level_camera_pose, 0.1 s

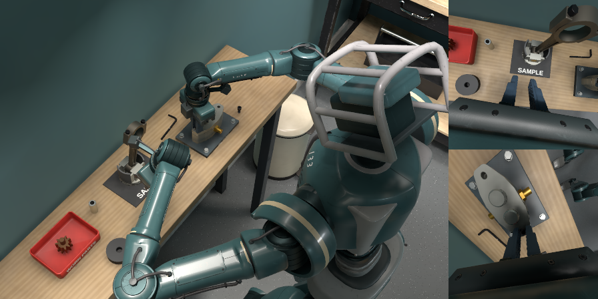R -29 1242 977, 0 100 0, 58 0 -82, 12. L -148 1174 760, -36 88 31, 65 0 76, 22. Base. Camera 1320, 3 81 58, 100 -4 0
R493810494500600500558500418012 L463794440464588531565500576022 B500500500

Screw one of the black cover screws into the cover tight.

R493810494500600500574500433027
